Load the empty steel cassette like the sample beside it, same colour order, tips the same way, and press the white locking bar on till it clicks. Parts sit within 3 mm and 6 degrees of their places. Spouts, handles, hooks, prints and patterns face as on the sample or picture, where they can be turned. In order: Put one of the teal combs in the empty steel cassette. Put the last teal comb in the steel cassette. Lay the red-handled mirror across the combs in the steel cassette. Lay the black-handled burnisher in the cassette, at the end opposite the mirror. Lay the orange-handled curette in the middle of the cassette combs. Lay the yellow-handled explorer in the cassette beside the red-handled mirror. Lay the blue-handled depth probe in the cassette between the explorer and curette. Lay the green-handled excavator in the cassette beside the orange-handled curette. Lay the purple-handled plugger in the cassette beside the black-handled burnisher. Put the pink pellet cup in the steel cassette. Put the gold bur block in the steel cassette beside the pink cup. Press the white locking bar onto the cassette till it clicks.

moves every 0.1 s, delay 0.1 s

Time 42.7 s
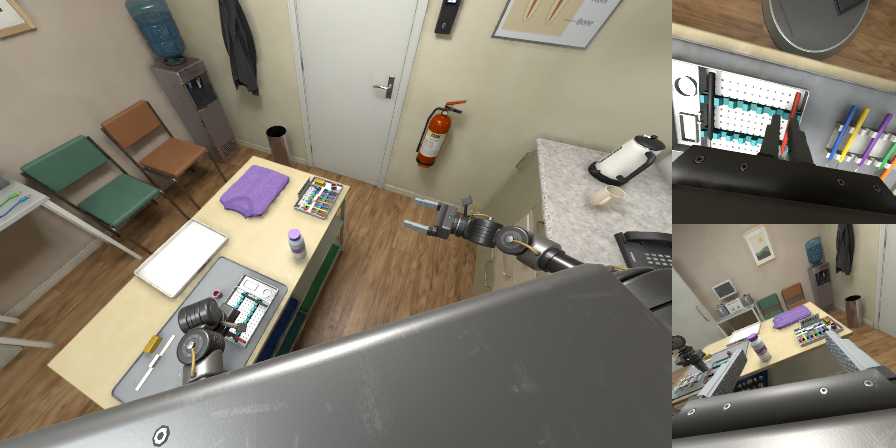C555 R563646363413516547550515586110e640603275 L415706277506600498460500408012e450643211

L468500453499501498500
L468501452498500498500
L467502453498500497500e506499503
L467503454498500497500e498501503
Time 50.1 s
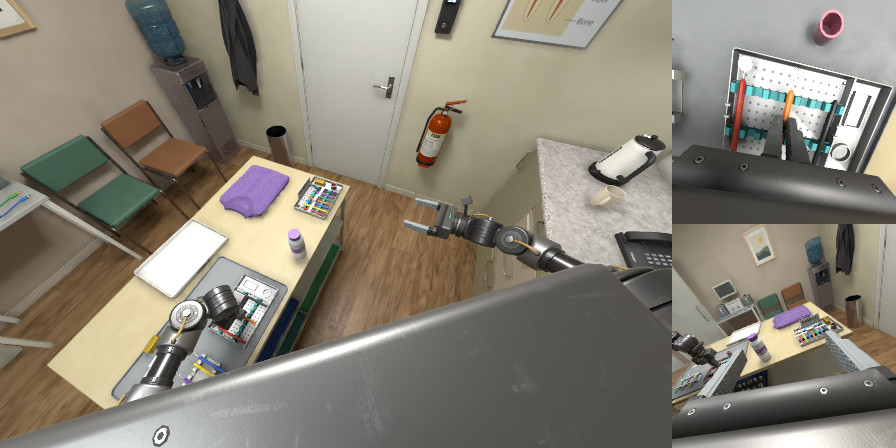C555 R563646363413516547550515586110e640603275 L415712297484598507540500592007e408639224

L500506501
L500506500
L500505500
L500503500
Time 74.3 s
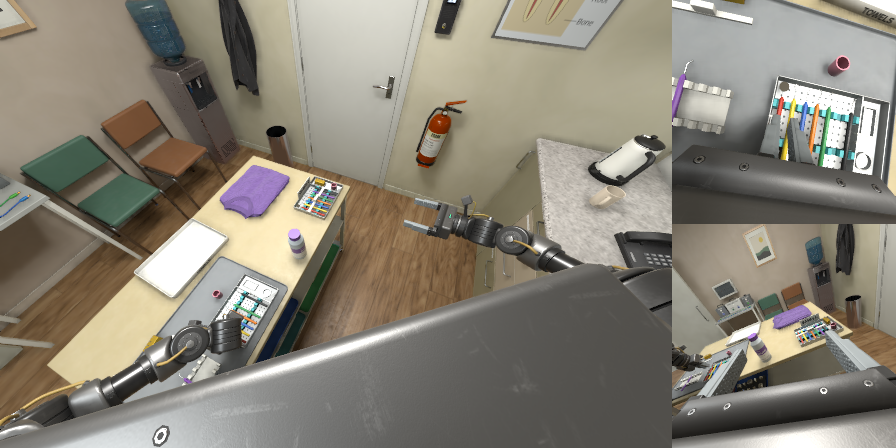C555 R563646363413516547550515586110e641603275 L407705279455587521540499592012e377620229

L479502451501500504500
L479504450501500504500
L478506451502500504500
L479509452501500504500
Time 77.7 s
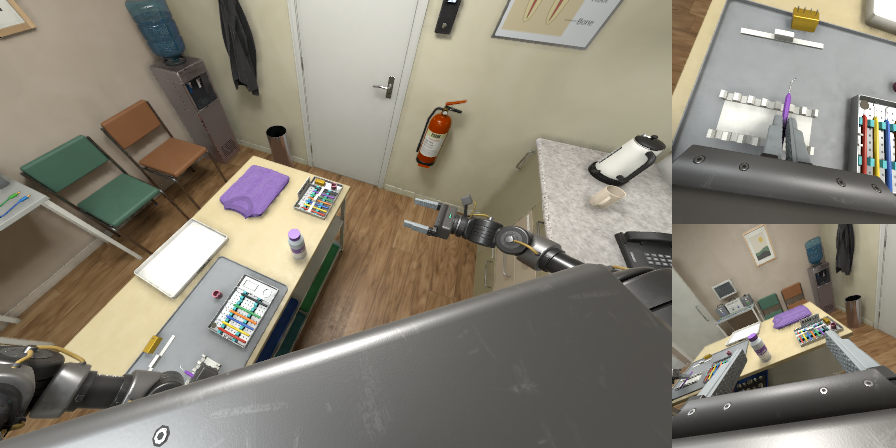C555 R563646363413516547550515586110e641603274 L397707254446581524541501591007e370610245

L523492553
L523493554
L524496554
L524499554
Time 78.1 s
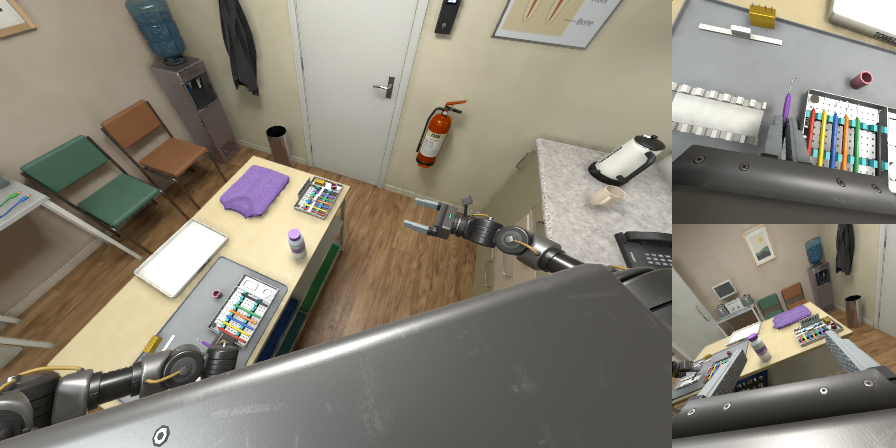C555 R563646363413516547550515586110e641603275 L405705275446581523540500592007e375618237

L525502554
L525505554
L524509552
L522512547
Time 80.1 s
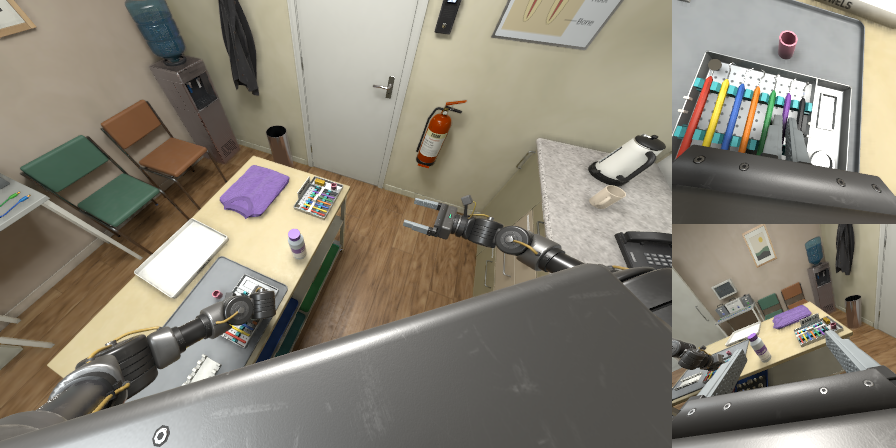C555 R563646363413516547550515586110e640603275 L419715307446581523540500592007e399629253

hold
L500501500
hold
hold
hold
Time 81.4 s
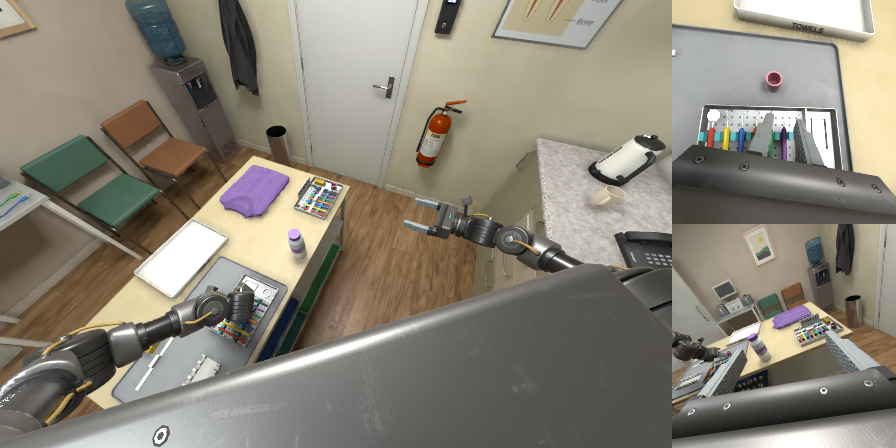C555 R563646363413516547550515586110e641603274 L404706312452580537562500579041e381615256

L463499511500518500500
L465500510501517500500
L473503507501513500500e487478510
L484504504500508500500e495489507
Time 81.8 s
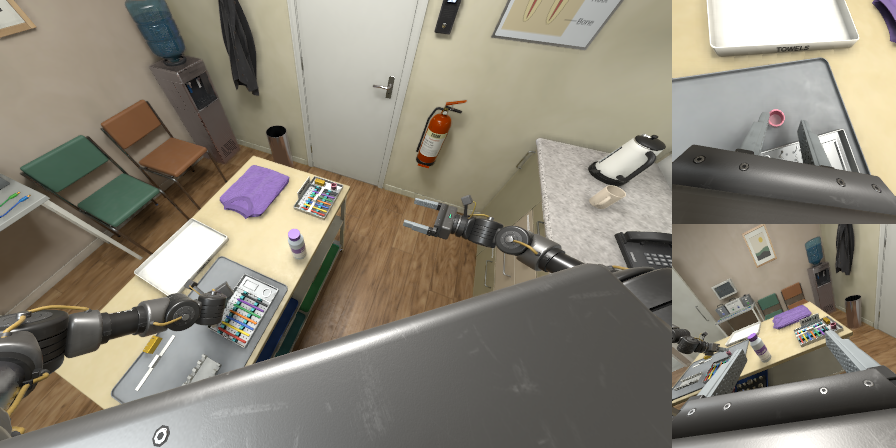C555 R563646363413516547550515586110e641603275 L391706316462579548578500562041e372602262

L493504502500504500500
L497502501
hold
hold
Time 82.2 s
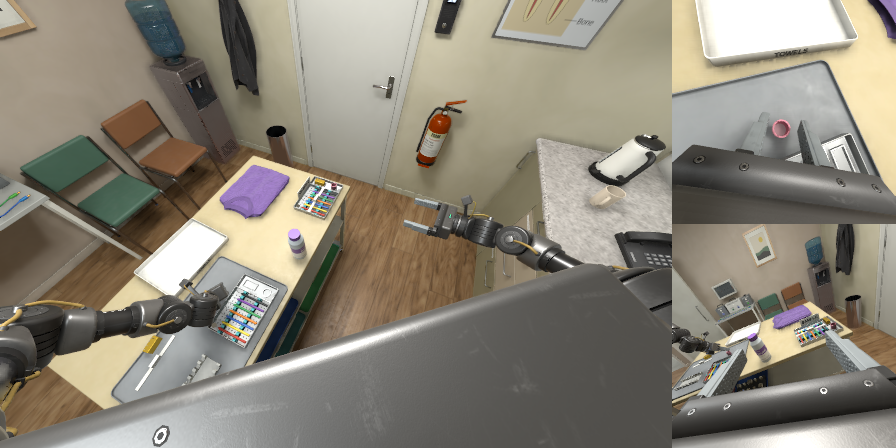C555 R563646363413516547550515586110e640603274 L389707317464579549580500559041e371601262

hold
L500504499500500501500
L500508499
L500513499
L500515500
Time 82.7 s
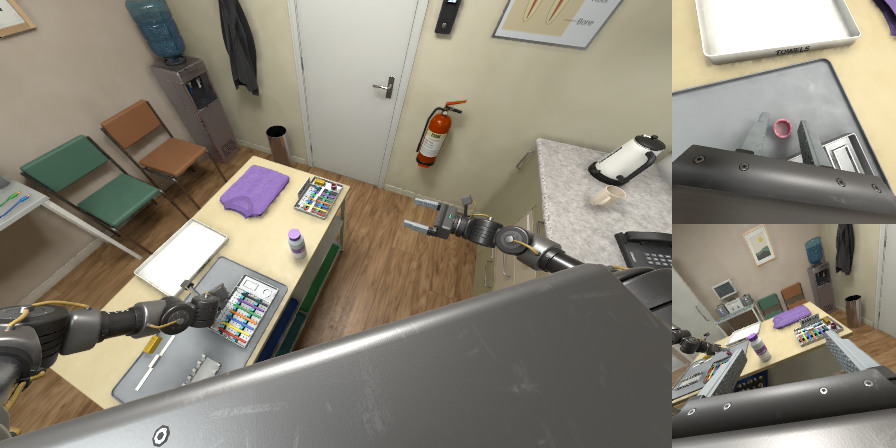C555 R563646363413516547550515586110e641603274 L388710316463579549580501559041e373603263

L501512500
L500506500
hold
hold
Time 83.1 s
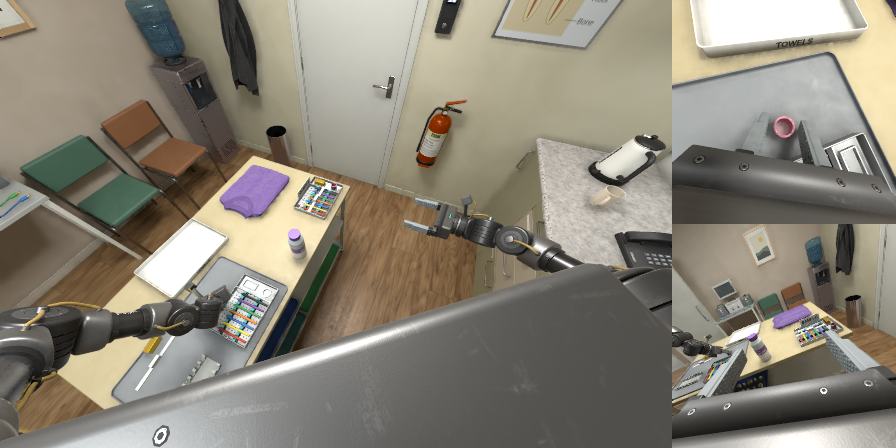C555 R563646363413516547550515586110e641603274 L389713317463579549580501559041e375605263

L500500500500500500482
hold
hold
hold
hold
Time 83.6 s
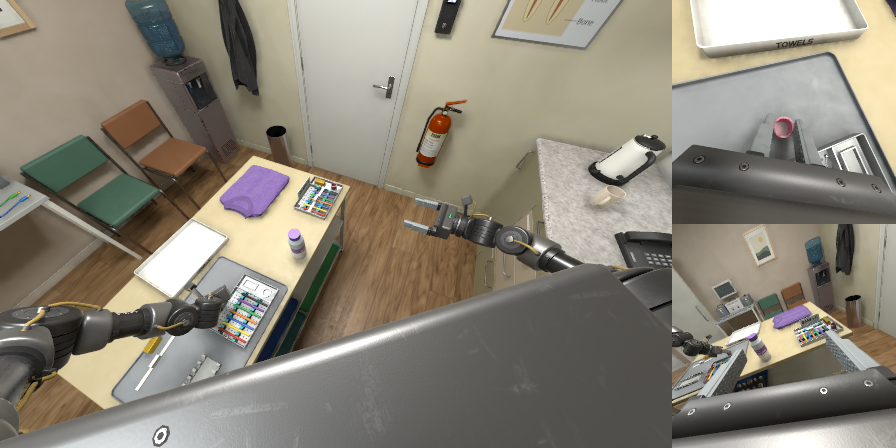C555 R563646363413516547550515586110e641603274 L389713317463579549580501560026e375605263

hold
L500497500500500500495
L502492500500501500500
L508482500500503500500
L518475500500506500500
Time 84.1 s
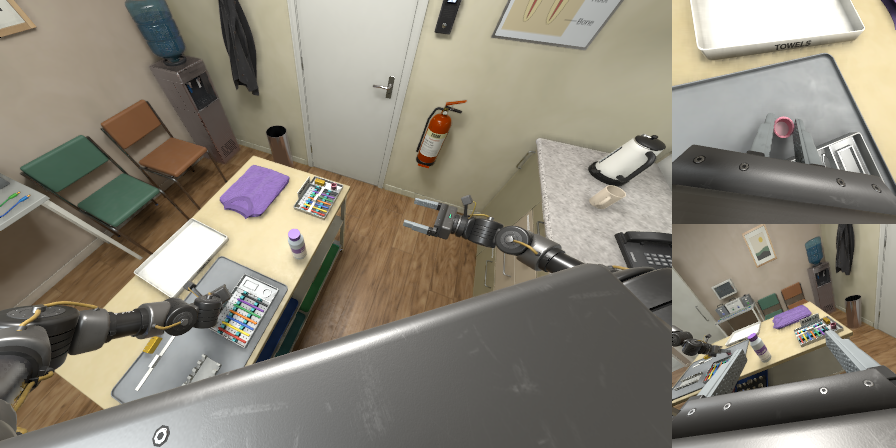C555 R563646363413516547550515586110e641603274 L390710317464579550581501558026e373603263

L531474502500510500500
L542480503500513500500
L549487504500515500500
L553493503500517500500e514505514
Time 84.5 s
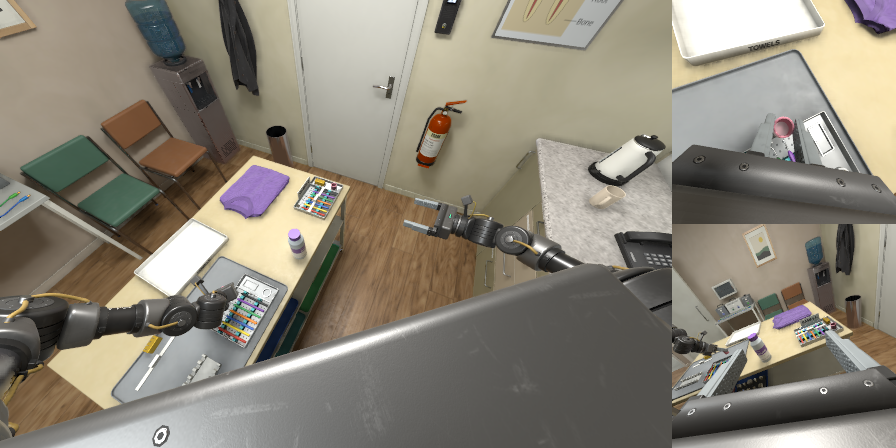C555 R563646363413516547550515586110e641603275 L405702318472579555590501544026e373599268

L555498503500518500500e517511510
L553503502500517500500e519515507
L550508503501516500500e521519505
L544513503500514500500e522519505
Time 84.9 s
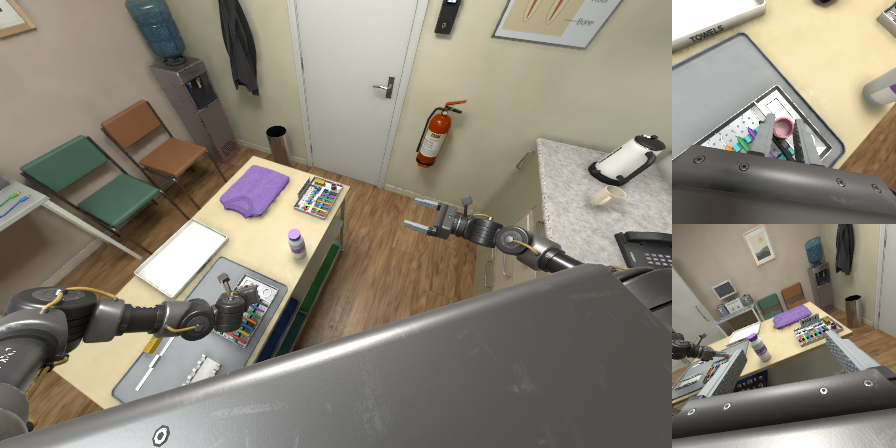C555 R563646363413516547550515586110e640603275 L427702319486579560598501521026e381605271

L530514502500510500500e519514504
L516512501500505500500e513508504
L506508500500502500500e507505501
L503504500
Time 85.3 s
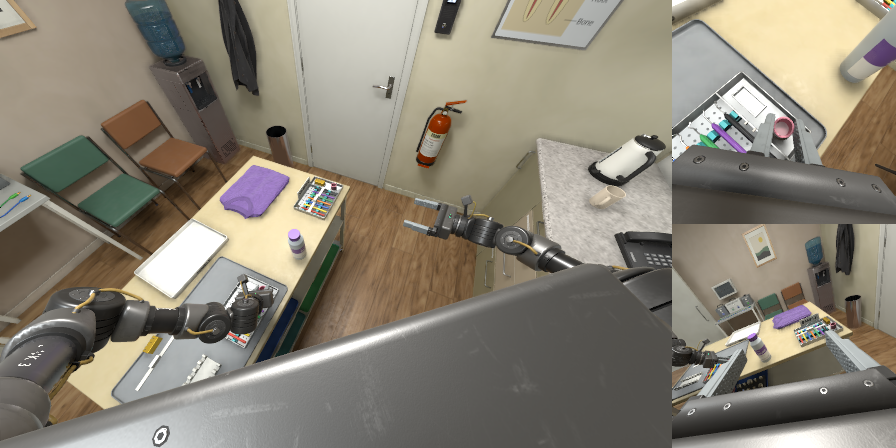C555 R563646363413516547550515586110e640603274 L435707319492579561599501512026e387610272

hold
Le499503496
hold
hold
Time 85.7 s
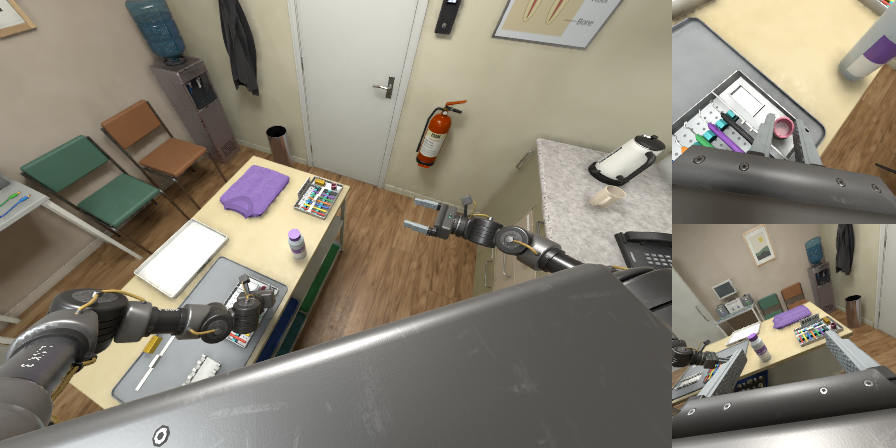C555 R563646363413516547550515586110e640603274 L436708319492579561599501512026e387610271

hold
L499502500500501499500
L499504500
L499507500
L500508500
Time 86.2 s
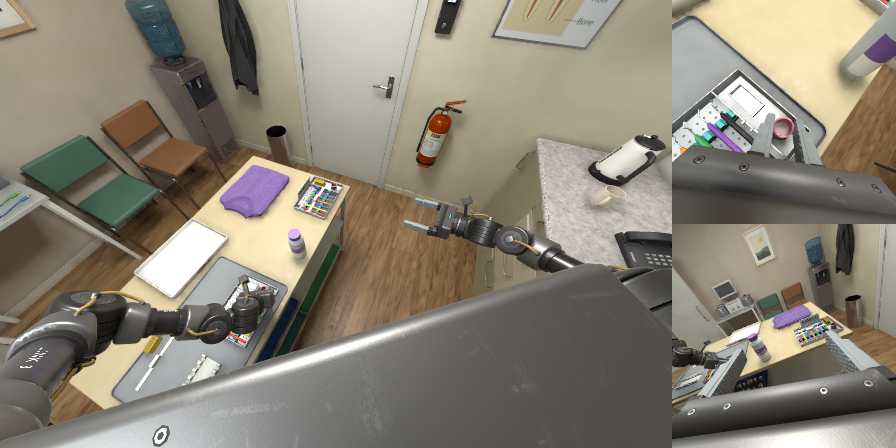C555 R563646363413516547550515586110e641603274 L435709319493579561599500511026e387611271

L500508500
L500507500
L500506499
L500505499
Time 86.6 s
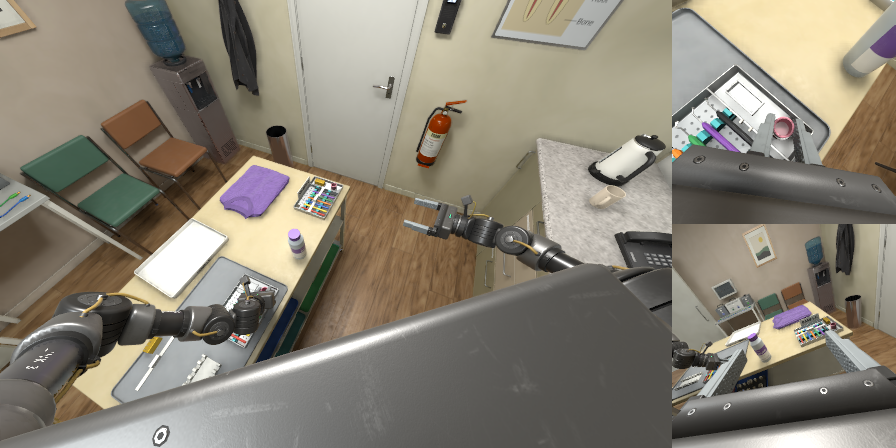C555 R563646363413516547550515586110e640603275 L435712320493579561599500511026e389613271

hold
hold
L499501500
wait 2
L500500500
hold
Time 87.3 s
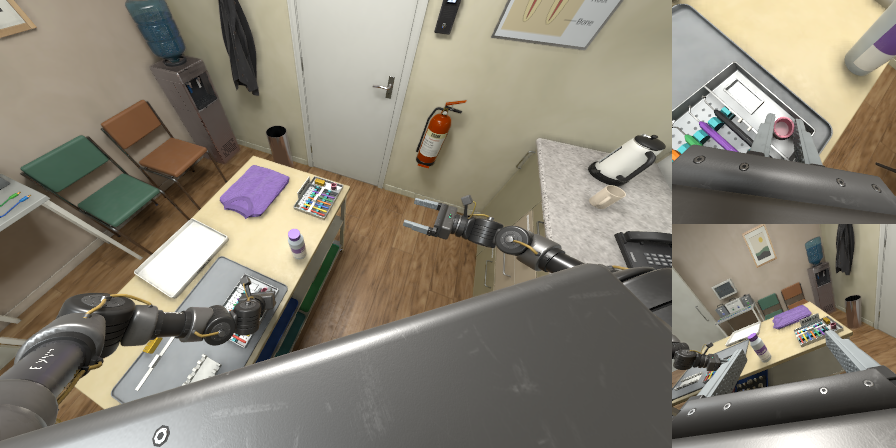C555 R563646363413516547550515586110e640603275 L435713319493579561599500511026e389613271

hold
hold
L500500500500500500510
L500500500500500500508
hold
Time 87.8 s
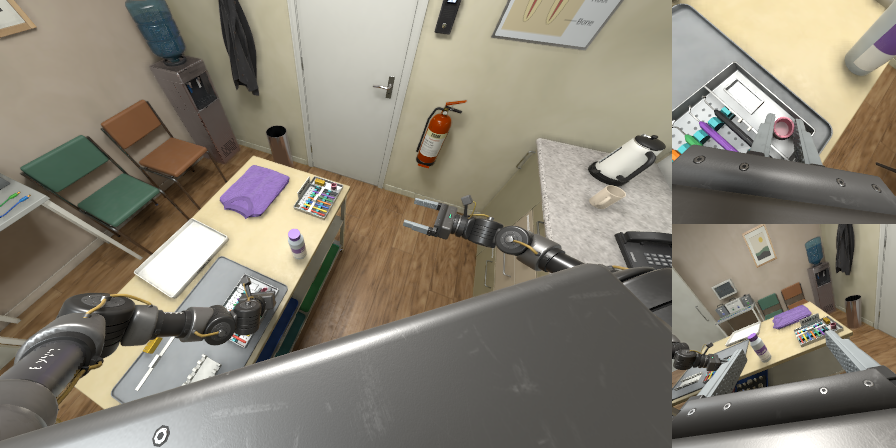C555 R563646363413516547550515586110e640603275 L435713319493579561599500511036e389613271

hold
L500499500
L500496500
L499491500
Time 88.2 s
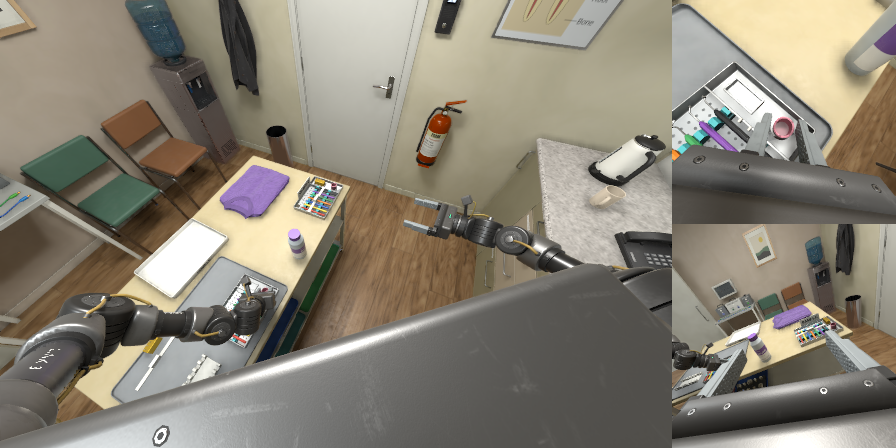C555 R563646363413516547550515586110e641603274 L436712319493579561599500511034e389613271

L499486500
L494484497500498500500
L480484490500492500500
L464486482500487500529
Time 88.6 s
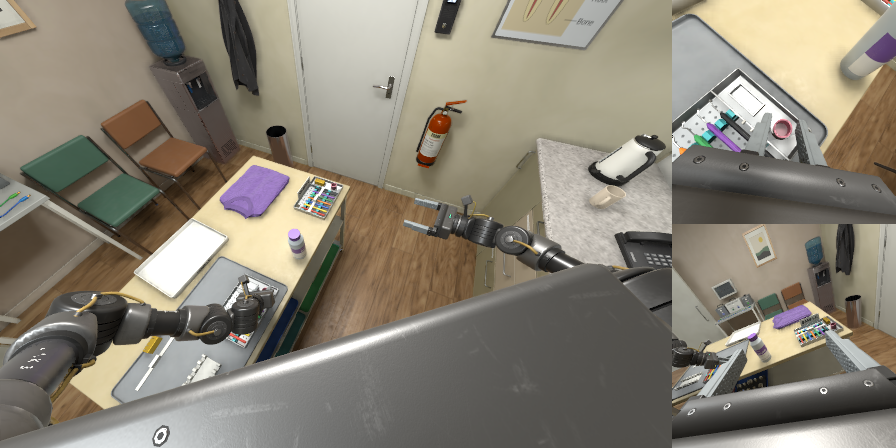C555 R563646363413516547550515586110e640603274 L434707319492579561599500513034e384609270

L452489476501483500500
L446492473501481500500
L444495472501480500500
L443496472501479500500
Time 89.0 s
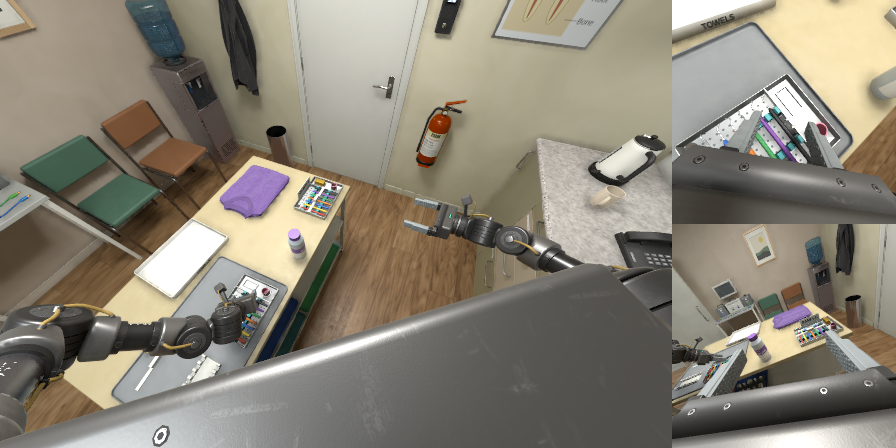C555 R563646363413516547550515586110e641603275 L415703309477578558593500536063e373606260

L443497471501479501500
L445497472501479501500
L444499471500479501500
L444499472501479500500e482489469
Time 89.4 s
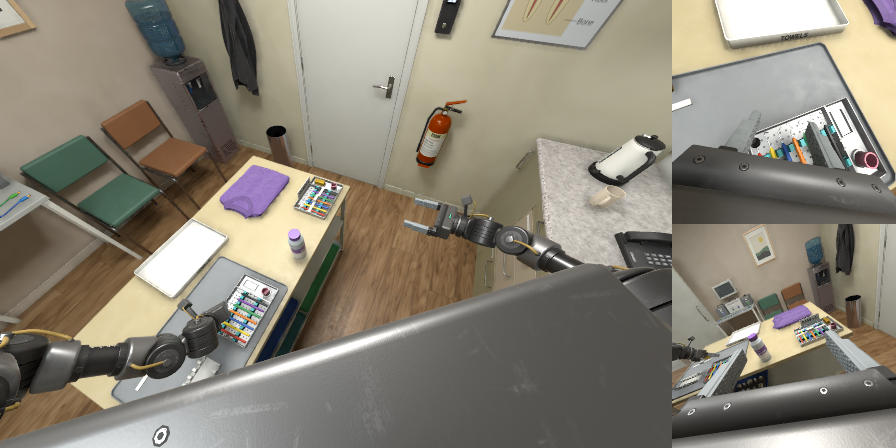C555 R563646363413516547550515586110e640603274 L392701297461578550579500562063e365603247

L443500472501480500500
L444501472500480501500
L444503472500480501500
L445503472500480501500
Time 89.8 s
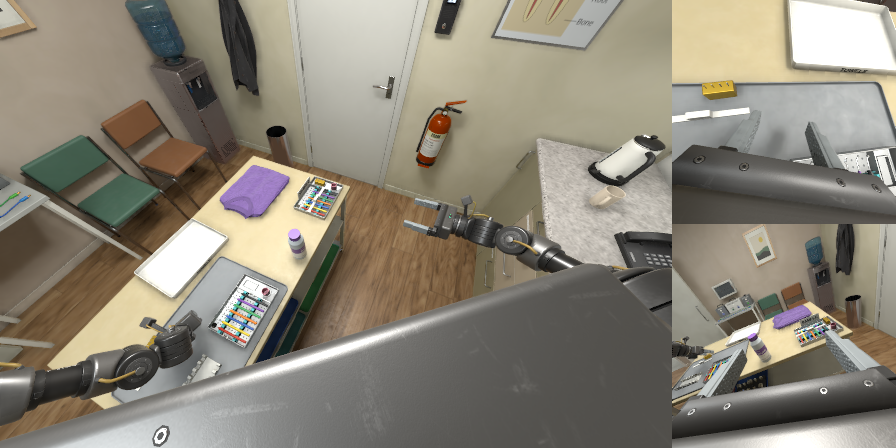C555 R563646363413516547550515586110e641603275 L369702286448577537558500582063e359599234

L445505472500480501500
L453506476500483500500
L467507483500488500500
L481507491500493500500
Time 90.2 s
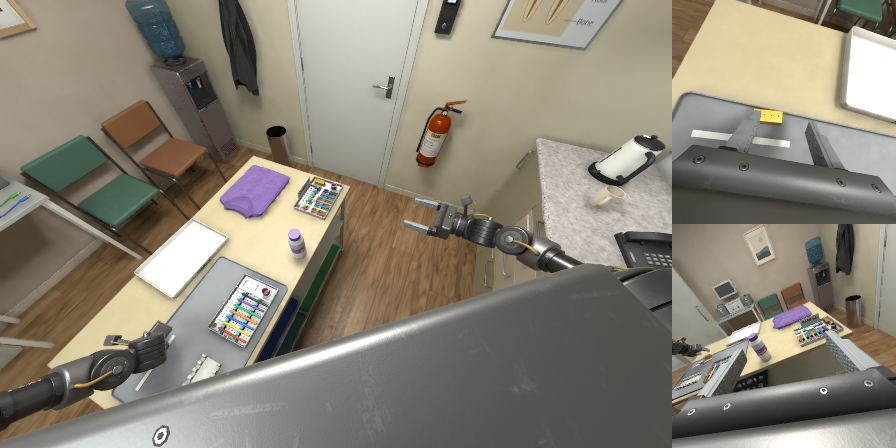C555 R563646363413516547550515586110e641603275 L348704276440577523535500594063e358598226

L493505496500496500500
L498501499
L500500499
hold
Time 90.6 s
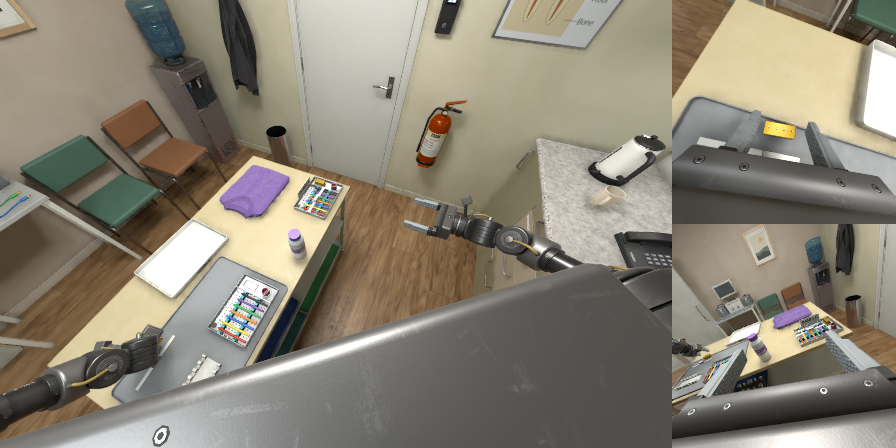C555 R563646363413516547550515586110e640603274 L345706274439577520530500595063e358598226

hold
hold
L500503499
L500508498500499501500
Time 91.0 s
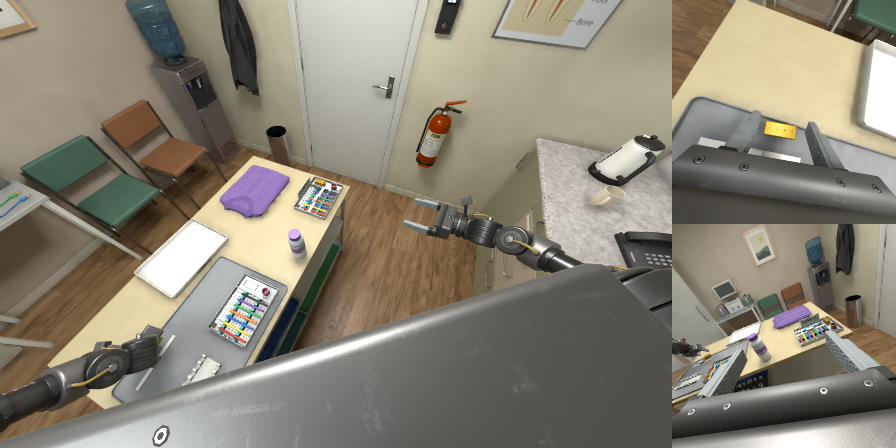C555 R563646363413516547550515586110e641603275 L345706274439577520530500595063e358599226

L500517498
L500522500
L500518500
hold
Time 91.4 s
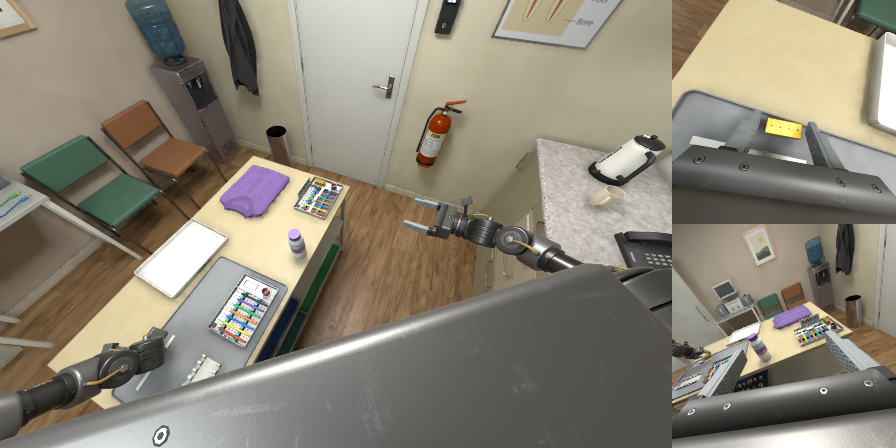C555 R563646363413516547550515586110e641603274 L345713273438576519530500596063e362604228

L500501500
hold
L500500500500500500460
L500501500500500500460
L500501500500500500460
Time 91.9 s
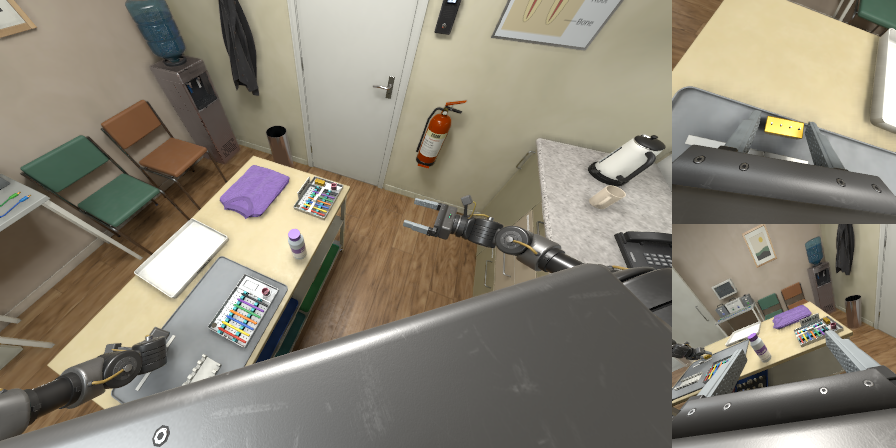C555 R563646363413516547550515586110e640603275 L345714273438576519530500596063e362604228

hold
L500500500500500500460
L500500500500500500490
L500500500500500500490
L500500500500500500490
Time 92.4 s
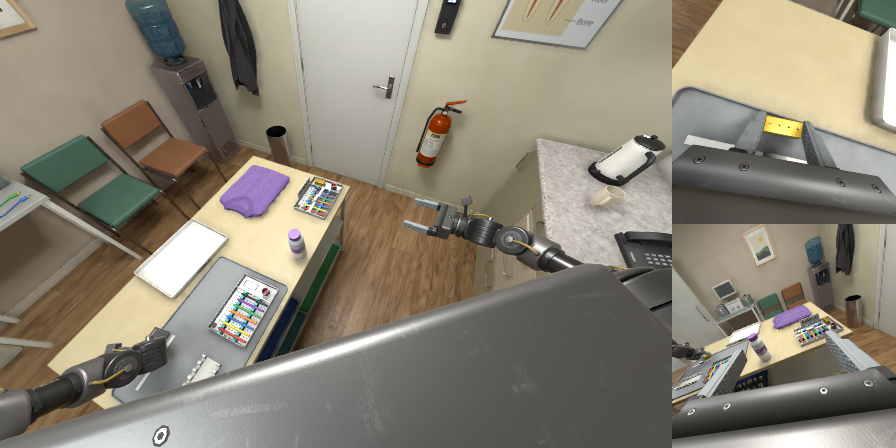C555 R563646363413516547550515586110e640603275 L345714273438576519530500596049e362604228

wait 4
L500496500
L502492501500501500500
L512487510500508500500
L526484519500517500500
L540483529500526500500
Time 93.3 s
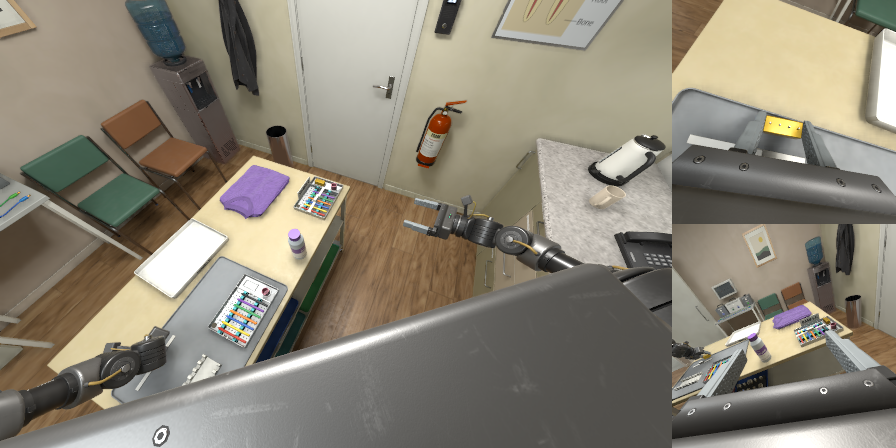C555 R563646363413516547550515586110e641603275 L348710276440576524536500593049e360601229

L549485535500532500500
L554487539500535500500e500495526
L554489539500536500500e503497527
L555491540500536500500e504498526
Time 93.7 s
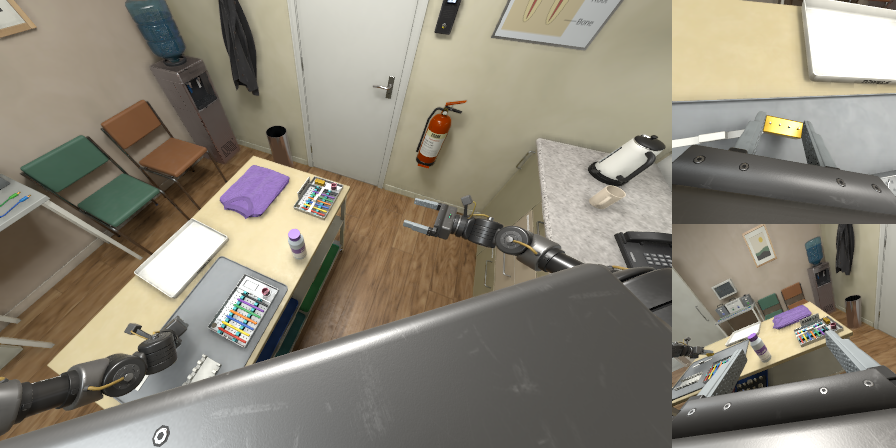C555 R563646363413516547550515586110e641603275 L368704290456576547573500569049e360598238

L555493539501536500500
L555495539501536500500e506502518
L555498540500536500500e508502519
L555501540500536500500e511501527
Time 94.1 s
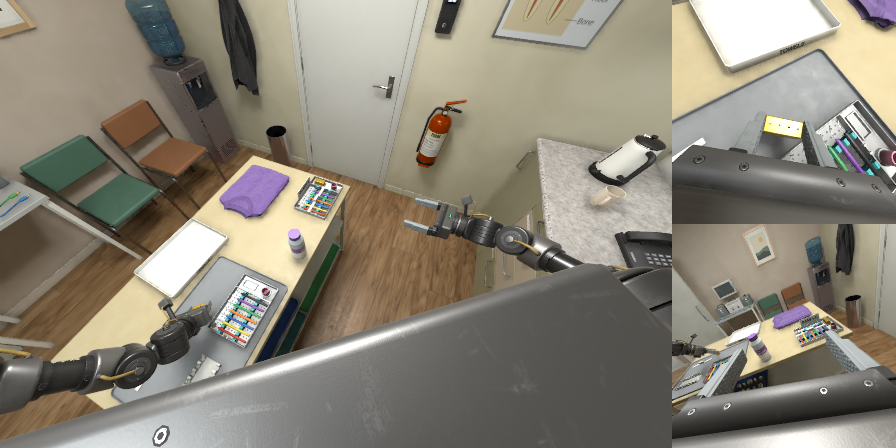C555 R563646363413516547550515586110e641602274 L390702306484576563597501525049e362599247

L554504539500536499500e513500533
L550507537500534499500e515504529
L546509534500531500500e518506527
L533510523500521500500
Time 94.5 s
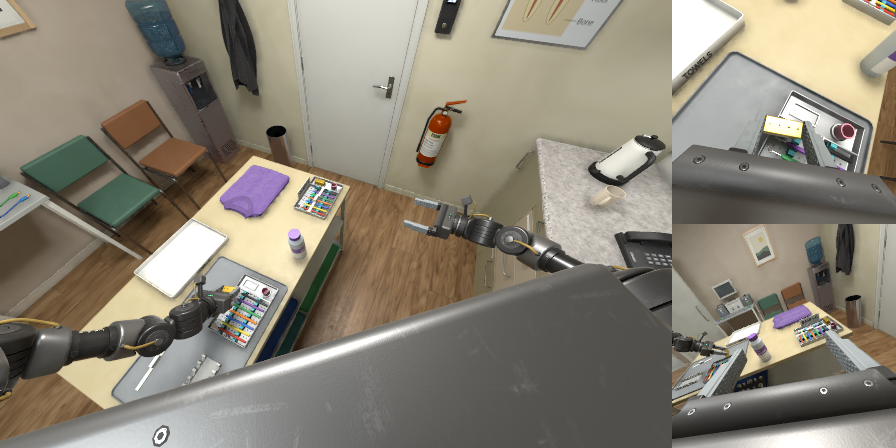C555 R563646363413516547550515586110e641602274 L411704321516576563597500476049e369600259

L519510513500512500500
L508508504500505500500
L502503501500502500500
hold
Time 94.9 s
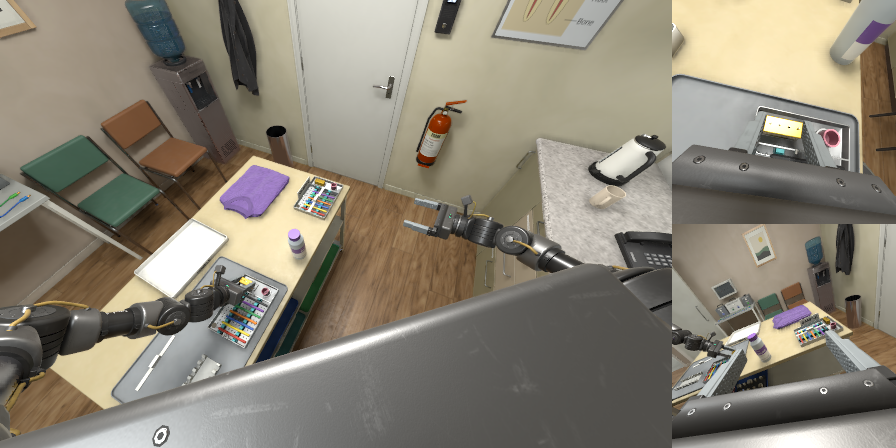C555 R563646363413516547550515586110e640603274 L419708326525576560592500461049e373603263

hold
L500500500
hold
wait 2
L501502500499500500500
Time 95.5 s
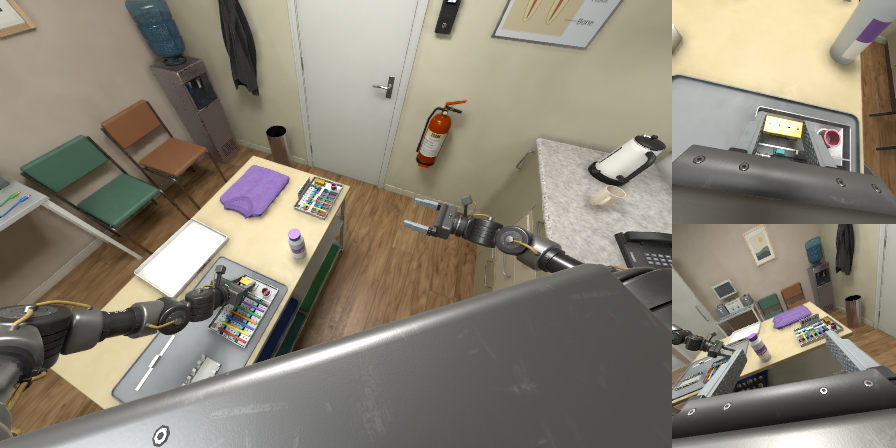C555 R563646363413516547550515586110e640603274 L419708327526576560592500460049e373603263

L501504500498500501500
L501506501
L500507500
L500508500
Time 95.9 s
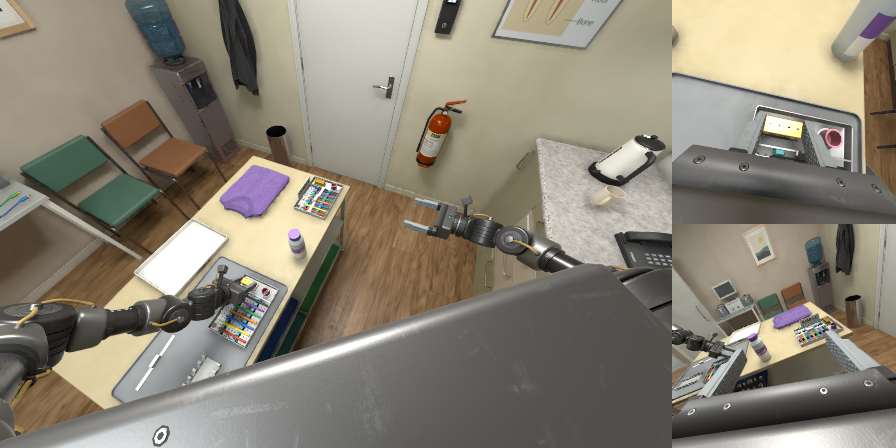C555 R563646363413516547550515586110e640603274 L419710327525577558592500460049e374604264

L500507500
L500506500
L500505499
L500503499
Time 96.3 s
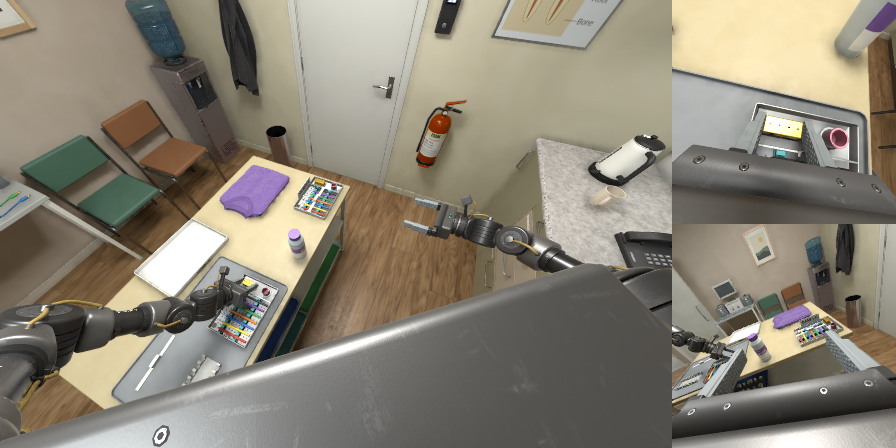C555 R563646363413516547550515586110e641603274 L419713327525577559592500460049e376606264

hold
hold
L499501500500501500510
L499501500500500500508
L499501500499500500500
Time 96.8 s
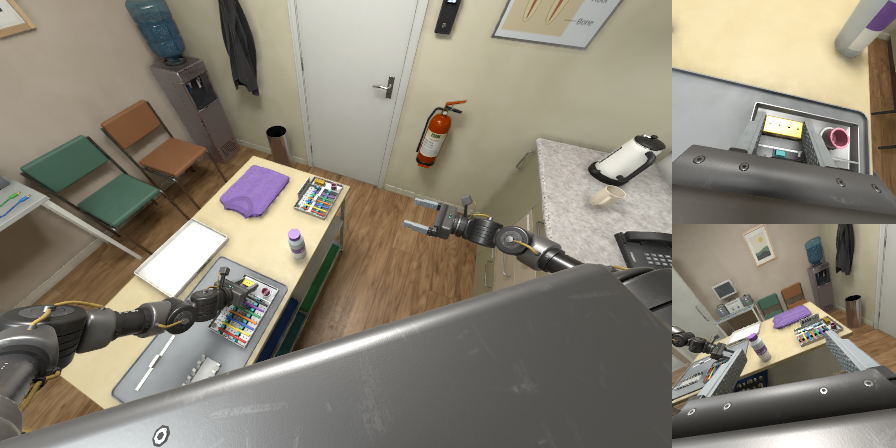C555 R563646363413516547550515586110e640603275 L419713327526577559592500460057e376606264

hold
L500497500
L500492500
L500486500
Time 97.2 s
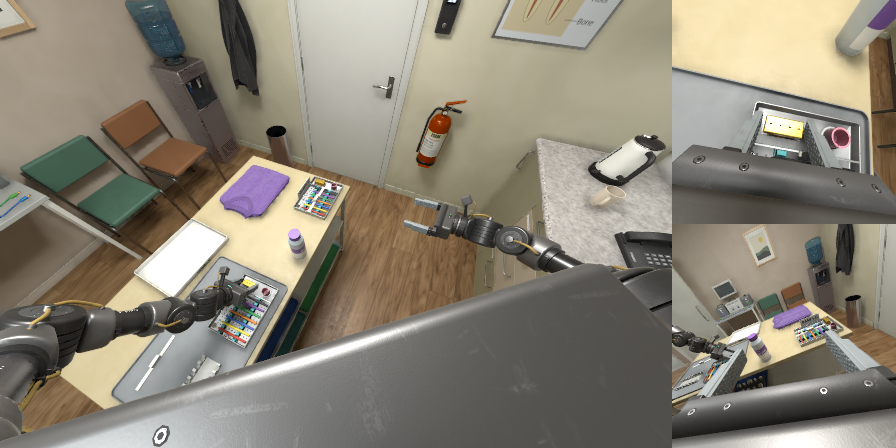C555 R563646363413516547550515586110e640603274 L419713327526577558592500460057e375605264

L500480500
L494479494
L483482484
L472489472500499500467
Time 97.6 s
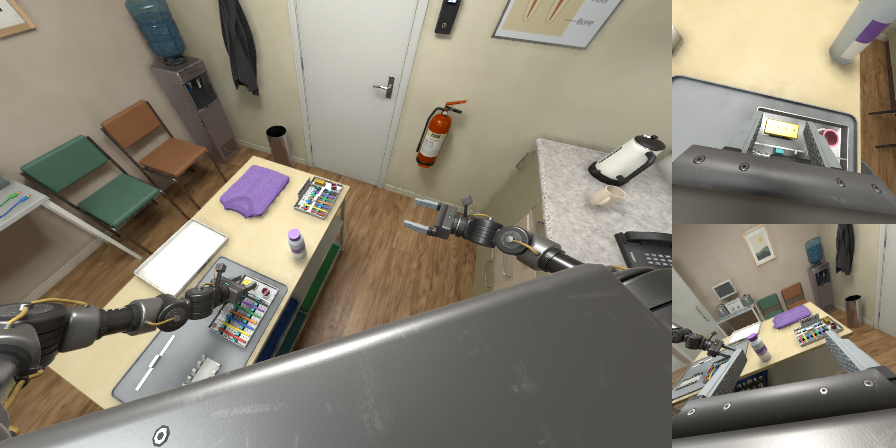C555 R563646363413516547550515586110e640603274 L417705325525577558592500460057e369599261

L464493465
L460497460500499500500e477490461
L459499459499499500500
L459501460
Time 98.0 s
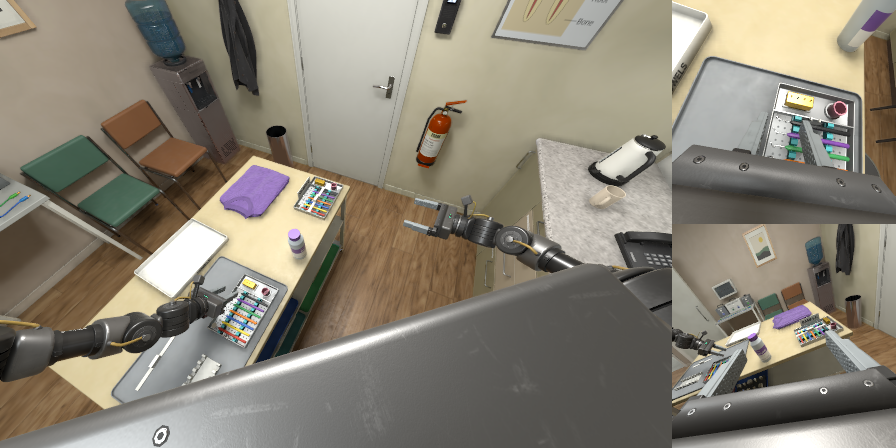C555 R563646363413516547550515586110e641603275 L403703311524578558592500462030e360594247

L459501460500499500500
L460502460500498500500
L460503460
L459504460
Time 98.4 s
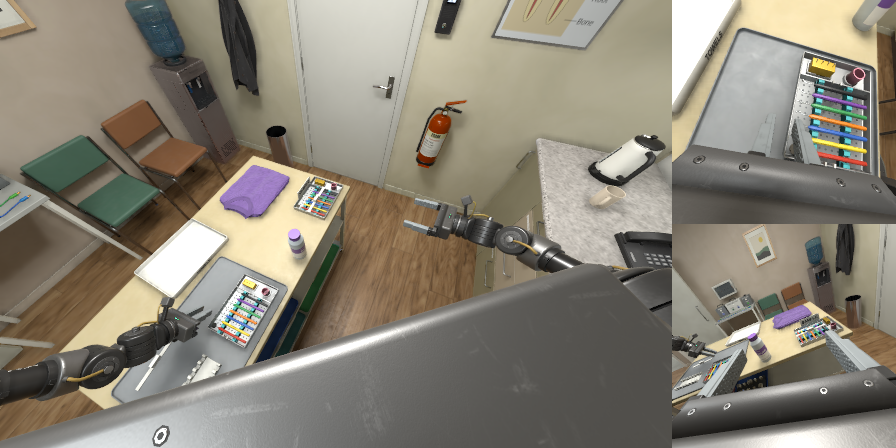C555 R563646363413516547550515586110e640603274 L387703295523578558593500464024e354590234

L458505459499499500500
L459506460
L460507460500498501500
L461509461
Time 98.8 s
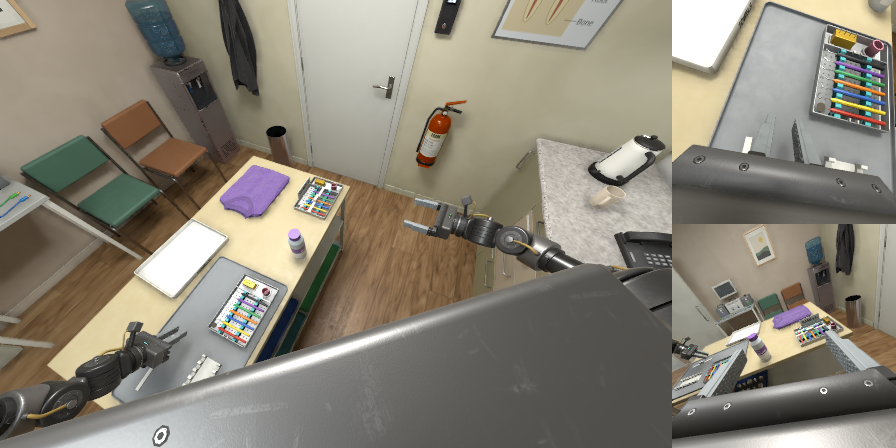C555 R563646363413516547550515586110e641603275 L370705278522578558593499465024e353589224

L462510462
L468510469499499500500
L479510480
L489508490
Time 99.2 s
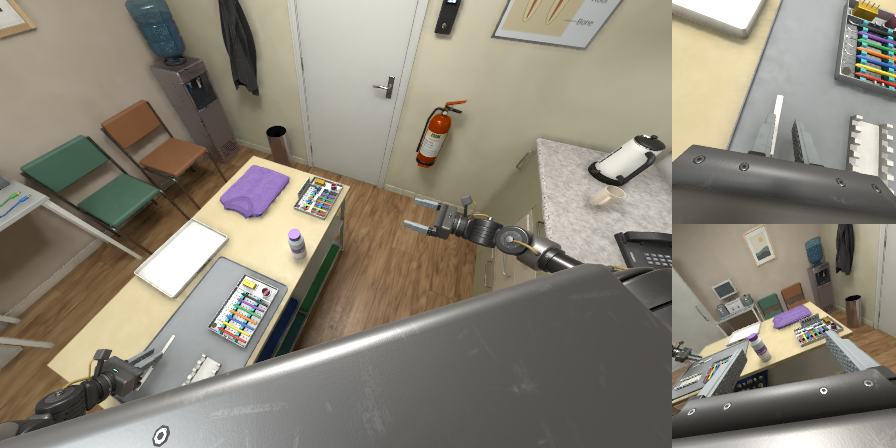C555 R563646363413516547550515586110e641603275 L356709265521579558594500466024e355593219

L495504496
L499501499
hold
L500501499
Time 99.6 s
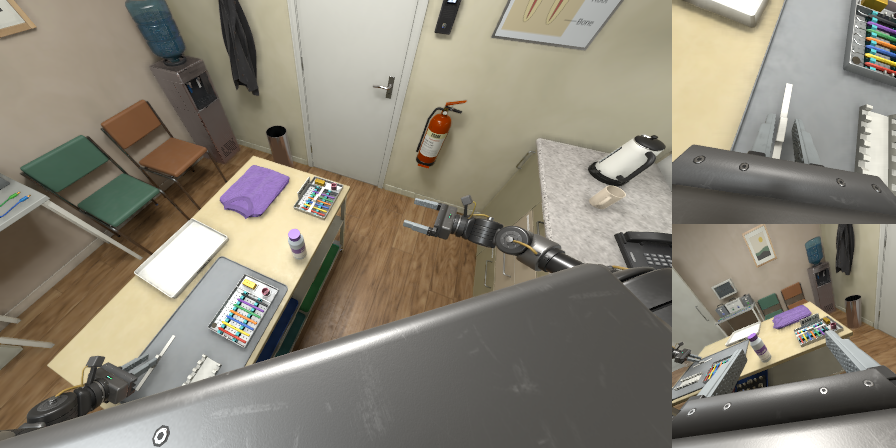C555 R563646363413516547550515586110e640603274 L354711263521579558594500466024e356594218

hold
hold
hold
L500503500
L500507500
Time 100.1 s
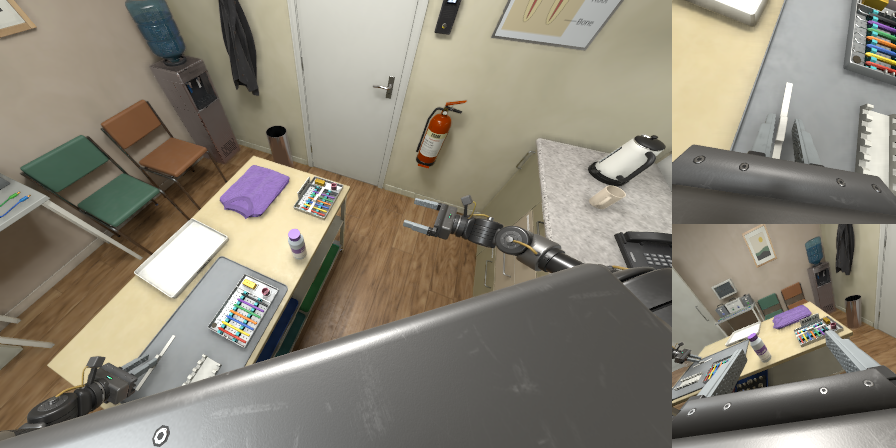C555 R563646363413516547550515586110e640603274 L354711263521579558594500466024e356595218

L501512500501499500500
L500514500
L501511500
L499505500
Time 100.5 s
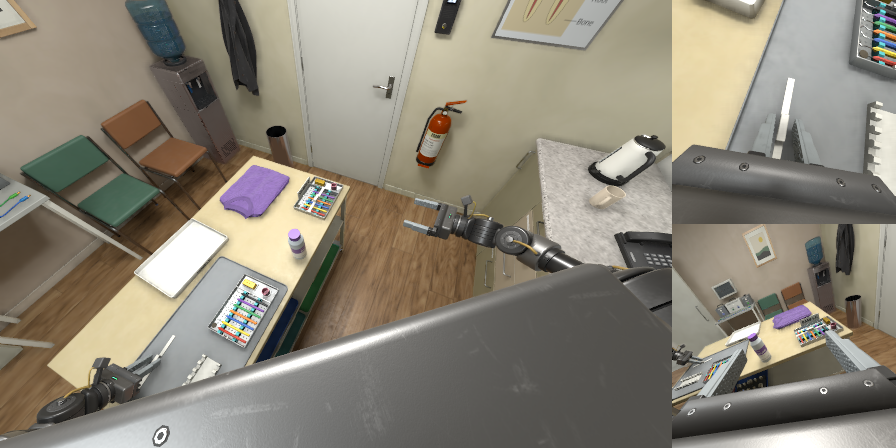C555 R563646363413516547550515586110e641603275 L354716263521578559594500467024e360601219

L499501500
hold
hold
L500500500500500500475
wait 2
